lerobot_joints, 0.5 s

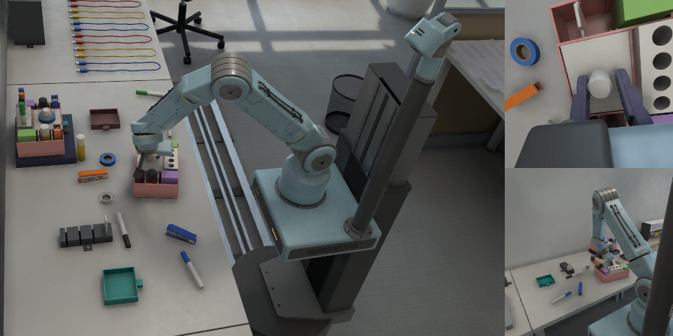R joints -4 42 -22 109 -36 38 101, 521 -185 93, -9 -46 -88, -98 19 0, 30. Torso joints 476. Base. Camera 774 1123 1313, -32 -67 -67, -94 28 16
{"j1.pos": -4.2, "j2.pos": 42.2, "j3.pos": -21.5, "j4.pos": 109.4, "j5.pos": -35.7, "j6.pos": 38.1, "j7.pos": 101.4, "grip.pos": 42, "t1.pos": 476.1, "forward.pos": 0.0, "left.pos": 0.0, "turn_left.pos": 0.0}

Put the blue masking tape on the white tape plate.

{"j1.pos": -3.3, "j2.pos": 37.7, "j3.pos": -20.1, "j4.pos": 108.1, "j5.pos": -37.8, "j6.pos": 44.5, "j7.pos": 97.8, "grip.pos": 42, "t1.pos": 476.6, "forward.pos": 0.0, "left.pos": -0.1, "turn_left.pos": 0.0}
